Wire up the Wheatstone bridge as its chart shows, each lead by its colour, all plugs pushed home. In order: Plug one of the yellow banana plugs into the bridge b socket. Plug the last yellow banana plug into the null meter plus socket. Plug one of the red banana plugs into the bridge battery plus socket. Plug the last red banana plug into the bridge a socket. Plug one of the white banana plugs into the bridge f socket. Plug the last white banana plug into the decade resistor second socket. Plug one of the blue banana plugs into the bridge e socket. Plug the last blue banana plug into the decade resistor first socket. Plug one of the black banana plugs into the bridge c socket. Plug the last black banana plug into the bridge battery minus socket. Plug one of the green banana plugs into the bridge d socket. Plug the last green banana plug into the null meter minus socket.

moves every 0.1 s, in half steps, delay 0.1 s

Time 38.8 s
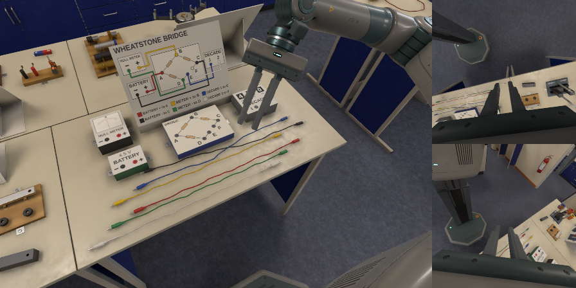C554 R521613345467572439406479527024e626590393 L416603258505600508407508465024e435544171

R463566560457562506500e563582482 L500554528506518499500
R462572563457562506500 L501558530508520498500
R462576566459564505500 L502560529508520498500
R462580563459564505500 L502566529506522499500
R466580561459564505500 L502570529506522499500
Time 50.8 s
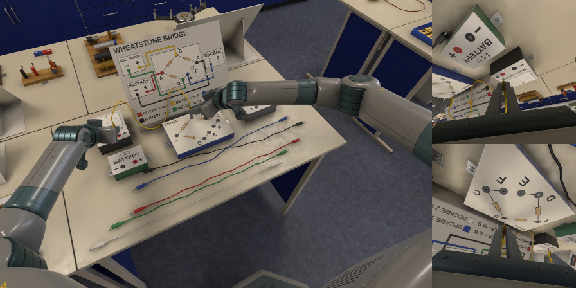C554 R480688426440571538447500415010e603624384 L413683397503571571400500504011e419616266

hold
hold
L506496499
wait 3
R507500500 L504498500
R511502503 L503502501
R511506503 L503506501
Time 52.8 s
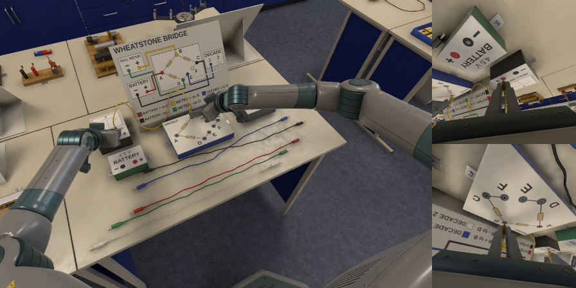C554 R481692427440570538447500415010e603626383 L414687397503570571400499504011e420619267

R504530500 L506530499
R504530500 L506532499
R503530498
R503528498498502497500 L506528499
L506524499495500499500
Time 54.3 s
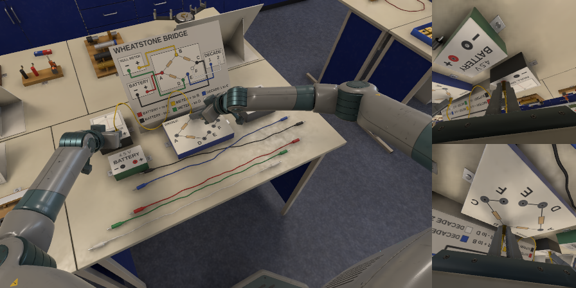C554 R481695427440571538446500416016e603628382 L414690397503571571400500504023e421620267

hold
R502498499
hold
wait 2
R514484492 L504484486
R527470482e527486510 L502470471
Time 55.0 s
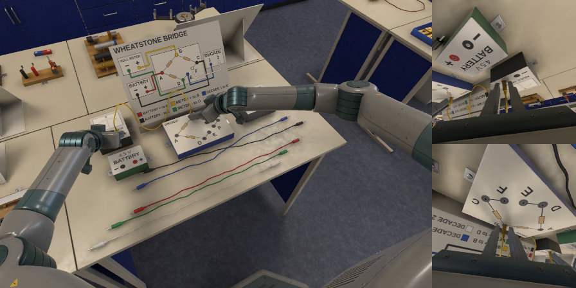C554 R481694427441571538447500415024e603628382 L414690397503571571400500504024e421620267

R542452473e547476517 L500450452498500501500
R556438465500498496500 L500436436498504504500
R569426456499492487500 L502424418489508509500
R581420452497486474500 L503418408478514515500e467430450
R591426450498482464500 L510426404470518520500
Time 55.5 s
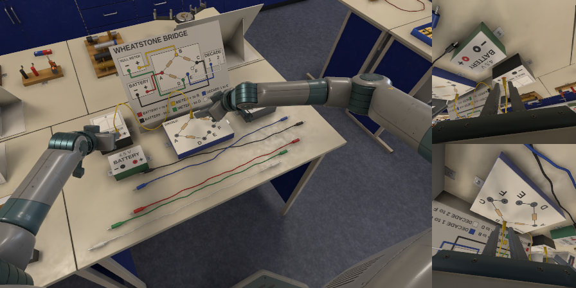C554 R489685422442572538447502415024e612622386 L413681388502572569400498505024e416615257

R599440455498480460500 L518442407466520522500
R603462462497480458500 L524466417464522521500
R601480472496480456500 L527482431462522522500
R600494477496478456500 L531496438463524524500
R603502483495478455500 L535504445463524524500
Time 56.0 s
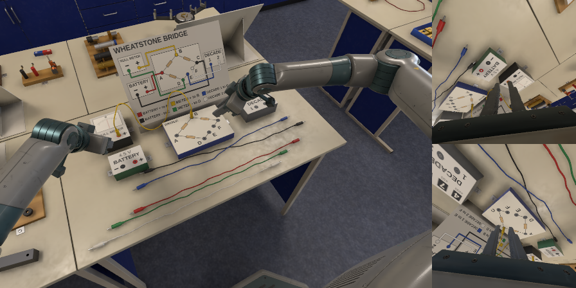C554 R507674414457585531460513409024e621607391 L416670371499585553403487519024e411603251

R603506483495478455500e511450507 L540508445463522524500
R604506484496480456500 L540508445463522524500
R604506484497480455500 L539510443463522524500e510480545
R607506485497480455500 L540510445463522524500e511478547
R605506486497478455500 L537510444463522524500
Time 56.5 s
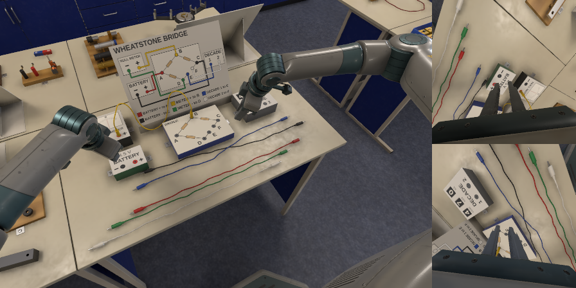C554 R527675411480595524478520404024e625597392 L423672360491595531410479538024e412598256

R603504487496478456500 L538510446465522523500
R603504487496480456500 L538508446465522523500
R603502487497480458500 L538508446465522523500
R605502486498480457500 L537508444464520525500
R605502486498480457500 L535506445464520525500
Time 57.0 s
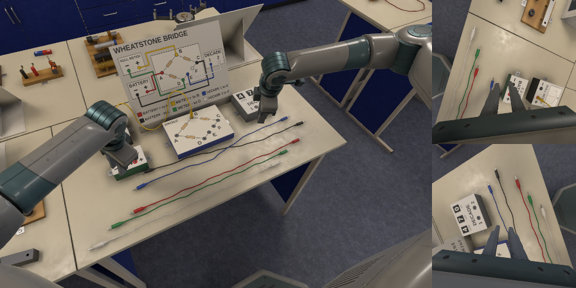C554 R547677409505598522499522402024e627592392 L430675350479597510421477557024e414595265

R603500487497480455500e498482501 L535506448464520525500
R601500488497480455500e494480501 L533506449463522524500
R597502488497480455500 L530508453465522523500
R591504490498480457500 L527510455465522523500
R582508490497480458500 L524512461465522523500e536502567
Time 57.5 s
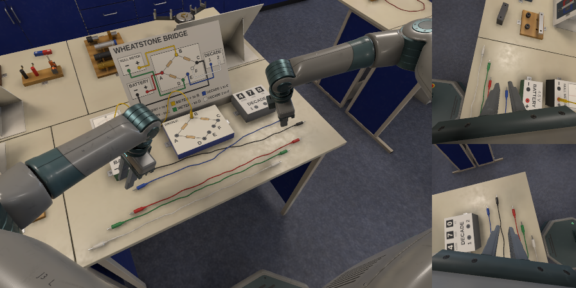C554 R565677407527593523517519403024e628589393 L437676340465593492433480571024e419594275

R574516492497480458500 L523518464465520523500e542496573
R565534493498482460500 L523534464466520522500e545494575
R557552495499482462500 L521552465469518522500e548512572
R542568497498482464500 L514570471471518521500
R524576498499484466500 L506578483471516519500
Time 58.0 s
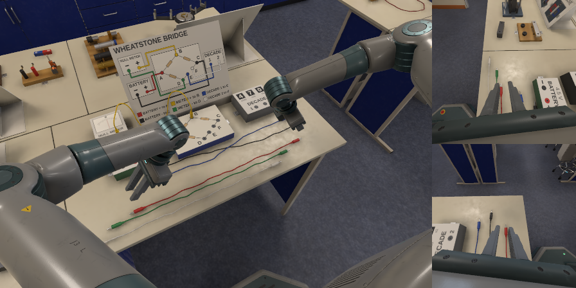C554 R580681405549583527534510407024e624591393 L441681333449583477446490584024e426594289

R512570498500486472500 L501572490477514516500
R505556497500490479500 L499558494484510512500
R503534498500494488500 L500536496491508508500
hold
hold
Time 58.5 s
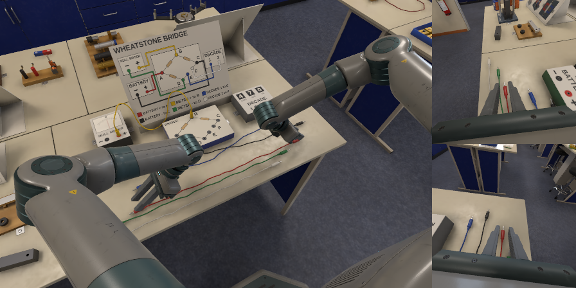C554 R585695405563571531544500410024e614601392 L442695330437571470456499590024e434603298

L502500499500500500500
hold
hold
hold
L501498497
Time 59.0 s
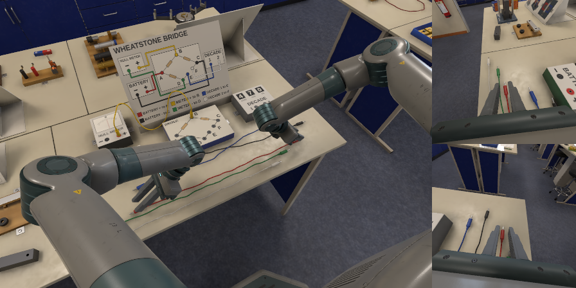C554 R585696405563571532545500411024e613601391 L442696330436571470457500590024e435604298

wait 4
L499500498
hold
L498500497
hold
hold
hold
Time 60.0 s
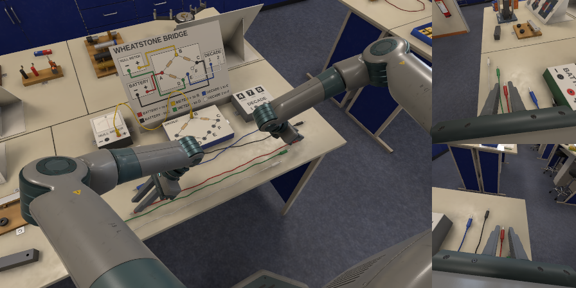C554 R585696405563571532545500411024e613601391 L442696330436571470456500590024e435604298

R499510498500498500500 L502508499500496500500
R499522498500496500500 L502520499500492500500
R499532498 L502530499500490500500
R499536498500496500500 L502534499
R499536498 L500534500500496500500
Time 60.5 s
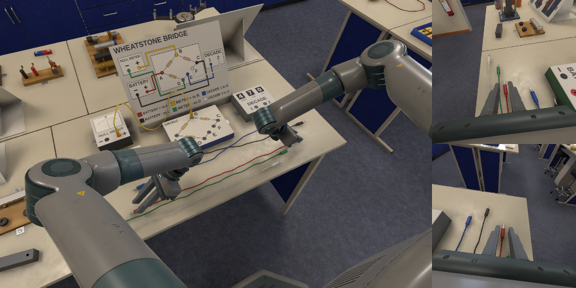C554 R585700405562571533546500411024e613603391 L442700330438571467453500588024e436606298

R501532497 L501532497
R503522498 L501524497
R502512499
hold
hold
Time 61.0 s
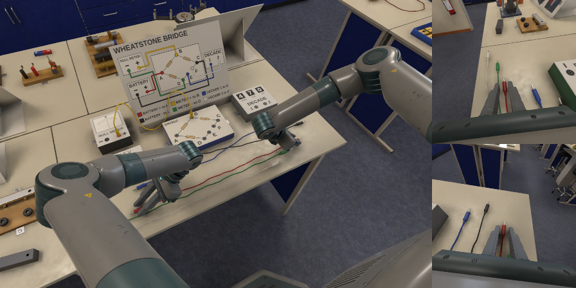C554 R585705405562571533547500412024e611607390 L442705330438571466452500588024e437610299

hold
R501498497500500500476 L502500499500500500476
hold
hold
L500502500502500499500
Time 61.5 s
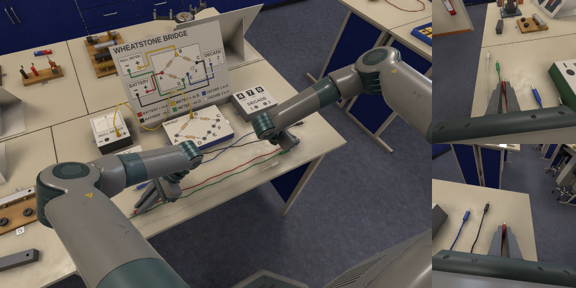C554 R585705405562571533547500412010e611607390 L442705330438570465452501588011e438610299

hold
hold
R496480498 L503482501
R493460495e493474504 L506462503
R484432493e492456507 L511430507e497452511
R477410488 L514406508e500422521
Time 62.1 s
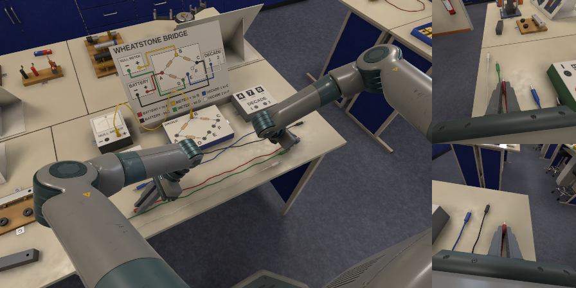C554 R584703405562571533547500412011e612606390 L442703330438571466452500588011e437609299

R462408485500504507500 L513400511505496497500e494412513
R446416482500508516500 L510410513511492491500e480418493
R429432481502514527500 L505430513522486485500
R415446480501518534500 L502448512529482481500
R403452479502520540500 L502458512534480478500
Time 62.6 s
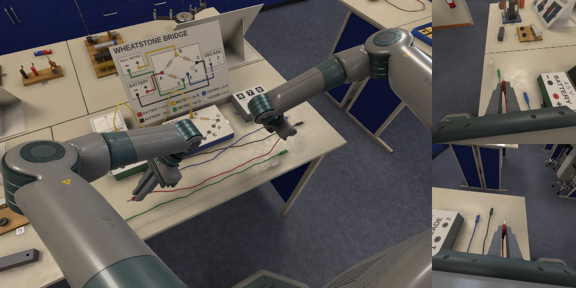C554 R574686402556577531543505410011e611596392 L444685333443576469448496585011e434594299

R398456478502522543500 L501460513535478477500
R396458479502522543500e491478501 L502460515537478476500
R396458479502522543500 L502460520537478476500
R394458480502522543500 L500460521537478476500
R394458480502522543500 L500460521535478477500
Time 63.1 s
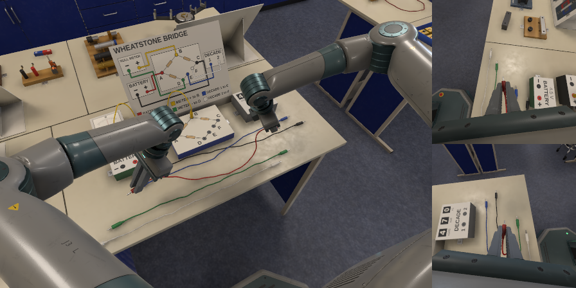C554 R556679399539589525528515405011e610591392 L444678336458589481436486576011e424588286

R394458480503520545500 L498458520535480477500
R394458480503520545500 L499456522535480477500
R395458482503520545500 L499454522537480476500
R393456483502522543500 L499454522537478476500
R393454483502522543500e477498497 L499454522537478476500
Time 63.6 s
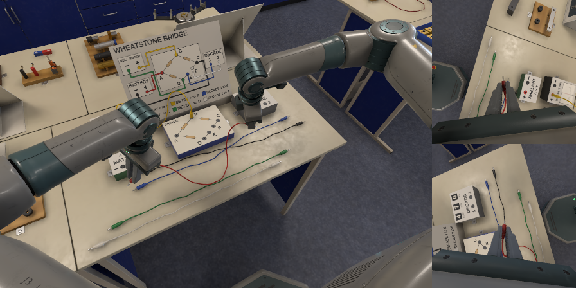C554 R532670395512597523506522403011e607590392 L444669341476597501422480559011e417586272

R393454483502522543500e477498497 L499456522537478476500e473508428
R393454483503520545500e485500497 L499456522538480478500e477512428
R395454482503520545500 L499458522538480478500
R395452482503520545500 L497460523535480477500
R395452482503522545500 L497464523535480477500
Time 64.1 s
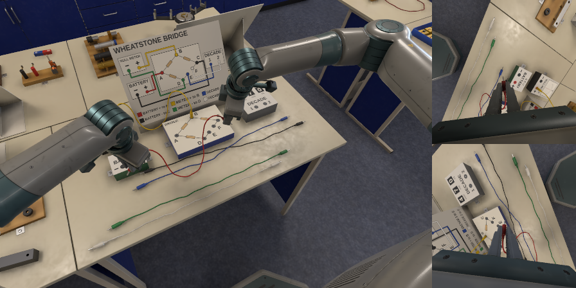C554 R511661392487596524485522404011e603590391 L443661346489596524411480542011e411586257

R395452486503522545500 L498468524537478476500
R398454487501522546500 L498470524537478476500
R403462491503520545500 L498472524537478476500
R407470495503520545500e477532492 L496476525538480478500
R411486502502520543500e476542491 L494480529536480479500
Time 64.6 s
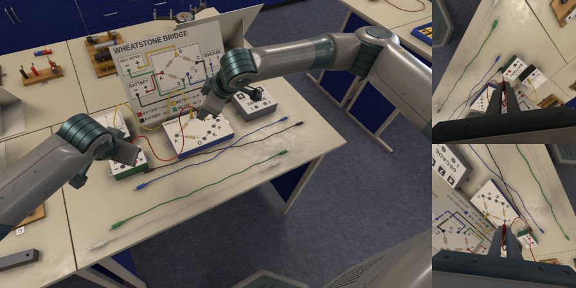C554 R490653389464589528465515408011e598593390 L442655351498589546404486523011e409589243

R415504512502520540500e475550489 L489488536535482480500
R421538527502518536500 L480512550531484482500
R429572541502514531500 L474544563525486483500
R443598553502512527500 L472574567522488485500e507552521
R458610559501510522500 L471592565519490489500e511556531
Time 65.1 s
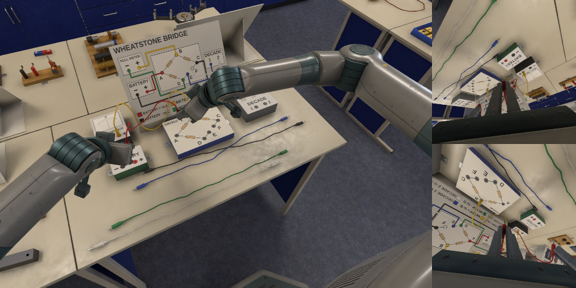C554 R473658393447577535451505413011e593604387 L438658360503577564401496510011e409596237

R472610551503508517500 L477596552517492493500
R482602538503506514500 L483594539511494496500
R491594524 L491590524508496498500
R497588515e494556478 L495586512
R501574506e495540482 L499572505
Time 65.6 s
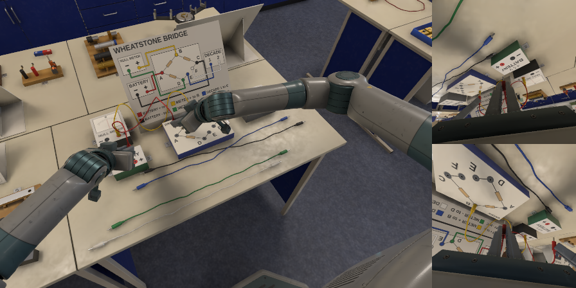C554 R467677402441572538447501415011e592620383 L434675369504571570400500505011e411606242

R504556502 L501554502
R503534498 L503532501
hold
hold
hold
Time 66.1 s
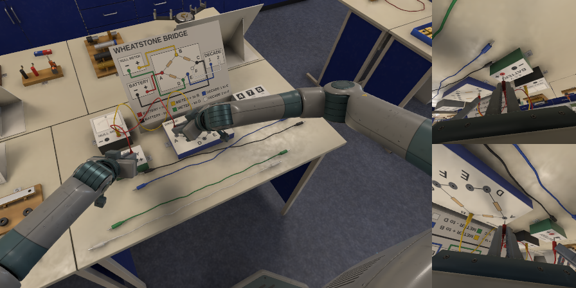C554 R467688403441571538446501416011e591626380 L433685370503570571400500505011e412612243

L503498498
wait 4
L504496500
hold
hold
L506498499504500500500
L506498499509498499500
L503498498515498498500
L503498498518498499500
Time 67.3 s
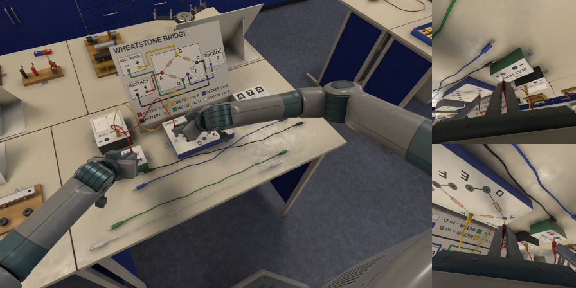C554 R467688403441571538446501416011e591626380 L433686370503570571400500505011e412613242

L502498499521500500500
L503498498521500500500
L503498498518500499500
L503498498515500498500
L503498498512500500500
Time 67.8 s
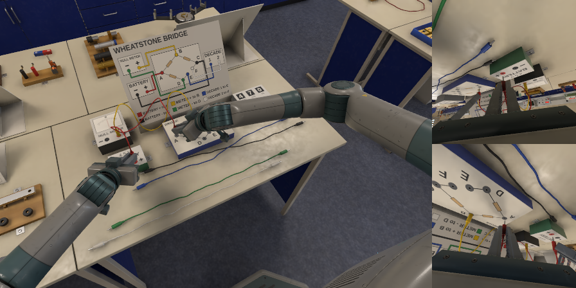C554 R467688403441571538446501416011e591626380 L434686370503560580400500504011e414619237

hold
hold
hold
hold
hold
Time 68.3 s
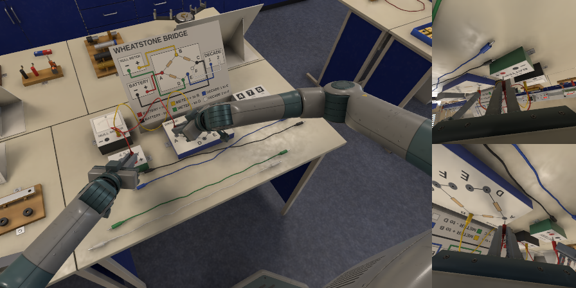C554 R467688403441571538446501416011e591626380 L434686370503556583400500504011e414622234

hold
R501500502 L503500498
R501502506 L502502499
R501506506 L502506499
R502510503 L502508499
R503512501 L503512498
R503514498 L503514498
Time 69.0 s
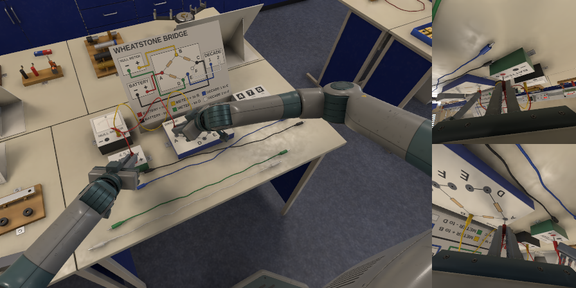C554 R467690404441571538446501416011e591627380 L434687370504556583400500504011e415623235

R503514498 L503516498
R503514498 L502514499
L503512498
hold
hold
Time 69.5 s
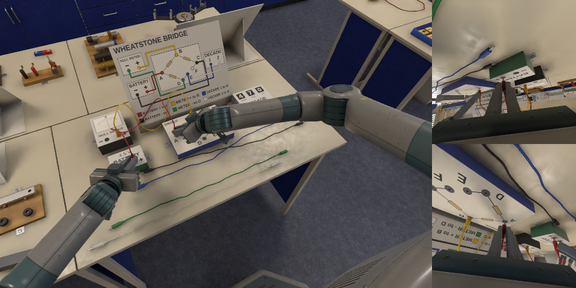C554 R467692403440570539446501416011e591629379 L433689370503555583400500504011e415625235

hold
hold
R504514500 L504514500
R504524500 L504522500
R504532500 L504530500
R503534498 L503530498
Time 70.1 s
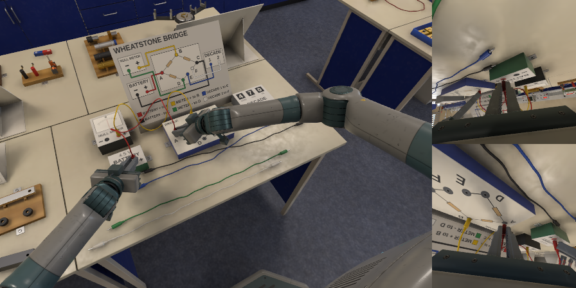C554 R467693404440570539446501416011e591629379 L433691370503555583400500504011e416626235

L503530498
R503534501 L503530498495500499500
R503530501495500496500
R503528501 L504518500
R503512501 L504508500
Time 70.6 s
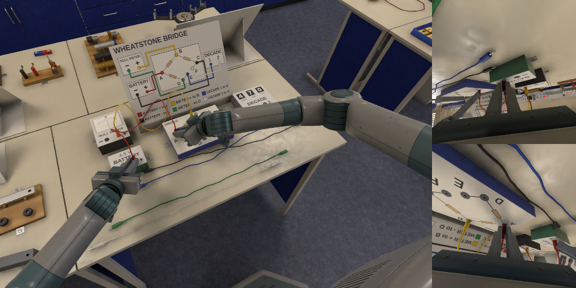C554 R467695403439569539447501416011e591631378 L433692370503554584400500504011e417628235

R503498501 L504498500
R502496499 L504494500
hold
hold
hold
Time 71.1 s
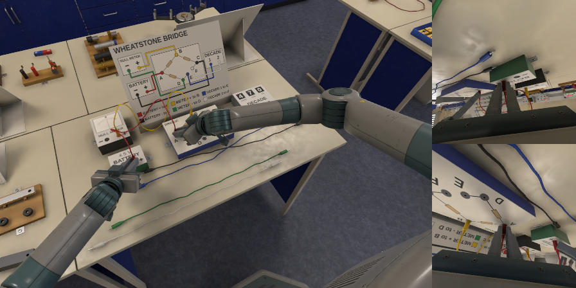C554 R467695404440571538446501416011e591631378 L433692370503556583400500504011e416626235

R502496499500500500513 L503494498500500500513
hold
hold
hold
hold
hold
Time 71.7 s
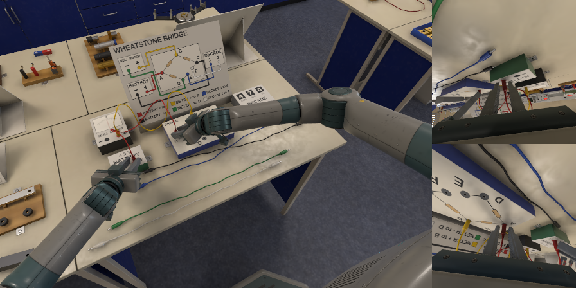C554 R467694404441571538446501416024e591630378 L433692370503556583400500504024e416626235

hold
R514484492 L503488485e494488494
R528470484e520484514 L502476467e491478475
R543452475499500498500 L500462444e485464453
R555438464500498496500 L501450426497502502500e481448442
R567426457498492485500 L500444408487508510500
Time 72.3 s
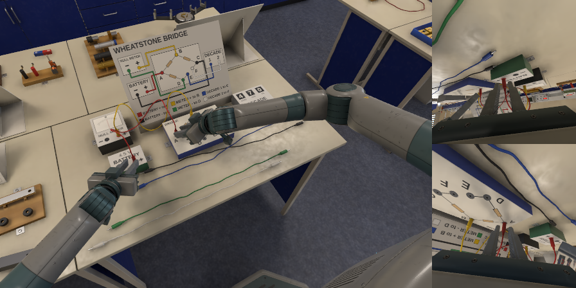C554 R471690401441571538446501416024e594628380 L433688365503556583400500504024e415623231

R576420452499486475500 L499440397477512516500
R585426451497482467500 L495446395468516521500
R591440453497482463500 L493456396465518523500
R590460460498480460500 L493472412463520524500
R586476469497480458500e506424519 L494486430460520523500
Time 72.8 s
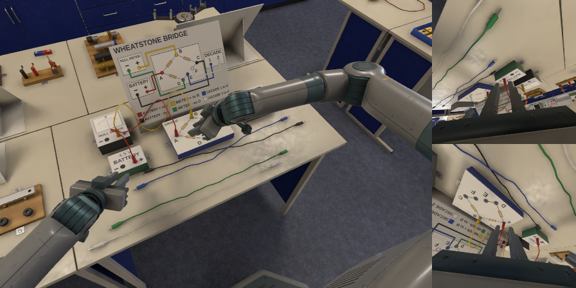C554 R486676392451581533455509411024e602615387 L432678345502569572401490513024e410606219

R585490475497480458500 L493494444460520523500
R583498480497480458500 L493498451460520523500
R585504479497480458500 L491500452461520525500
R586506481498480460500 L491500452461520525500
R588506480498480460500 L490500450461518525500
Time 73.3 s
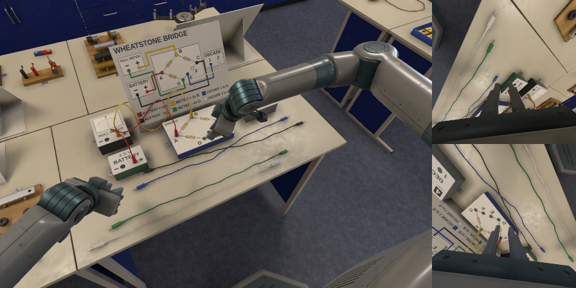C554 R502675388471592526472518406024e604603390 L429677334498586552407480529024e409598220

R588506480498480460500 L488500451463518524500
R586504481498482460500 L487500452463518524500
R584504482498482460500 L487502452461518525500
R585504484498482460500 L487502452461518525500
R587502483497480458500e487470501 L487500452462518526500
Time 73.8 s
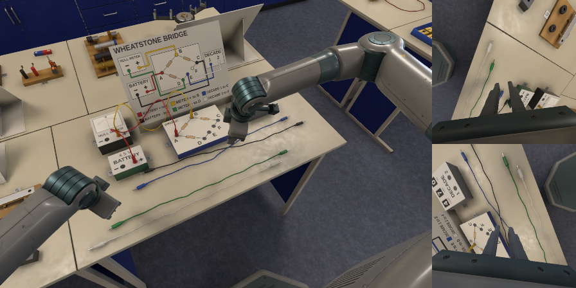C554 R519676384493597523490522403024e604597391 L427678325488595529415475547024e408595225

R587502483497480458500 L485498453464518525500
R587502483498480460500 L486498455464518525500e501486555
R587500483498482460500 L486500455461518525500
R587502483498482460500 L485498458461518525500
R584500486498482460500 L486500460461518525500
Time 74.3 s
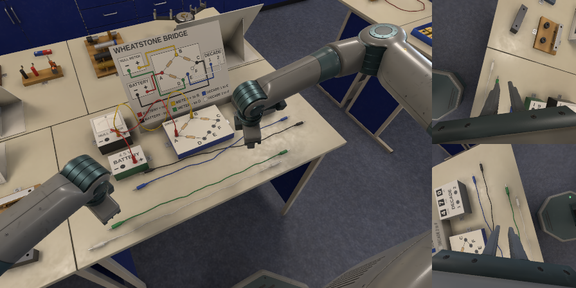C554 R535677381517596522510521403024e603592391 L423679316474596507426476563024e408593234

R582502486498480460500 L487500461464518525500
R577504486498480460500 L488502463464518525500
R573506486498480460500e464486493 L487502466464518525500
R566512487499482462500e456480491 L487506466463518524500
R561518490499482462500e453488490 L487510466463518524500
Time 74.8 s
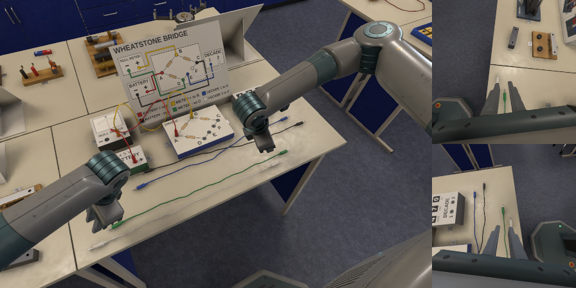C554 R550678378539589525528514405024e600591391 L420679308458590487439483577024e409592245

R553536493498484464500e455510489 L486528464465516523500
R547552494498484464500 L489548465466516522500
R535566496497484467500 L491564473468516521500
R522574499499486470500 L493572483471514519500
R512568500499488475500 L497566490477512516500
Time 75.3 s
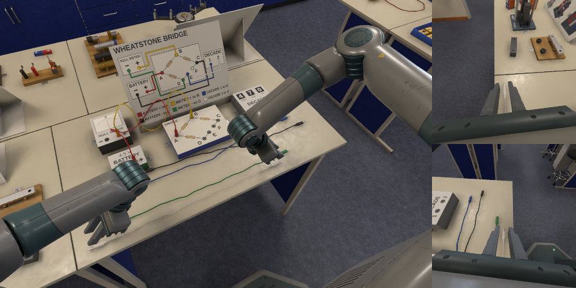C554 R560687377556577529541505409024e591593388 L418688302444578473450494586024e412597256

R507554500499490482500 L500552496482510513500e524534553
R504532500500492488500 L501530497
R503516498500496496500
L503504498
L503500498
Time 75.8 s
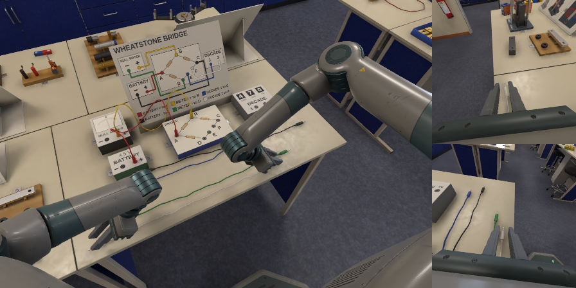C554 R560696377563571532546500411024e583601385 L417696301437571468455500589024e415604265

hold
hold
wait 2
R503510498500504500500 L503510501499496503500
R502522499502508499500 L504522502499494503500
R502534499502508499500 L505532504
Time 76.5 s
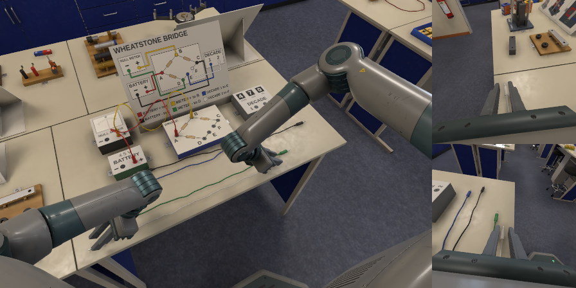C554 R560697377563571532545500411024e583602385 L417697301437571468454500589024e416604265

R502538499 L503534505500496500500
R502536499500504500500 L503534501
R503532498 L503530501500498500500
R503522498 L504520500
R503512498501500502500
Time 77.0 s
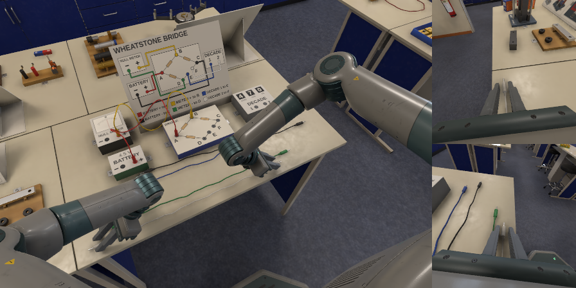C554 R560704377565570529542500409024e582608383 L417704302438570466452500588024e418609268

L503504498
R502500499
hold
R502498499500500500476 L502498499500500500476
hold
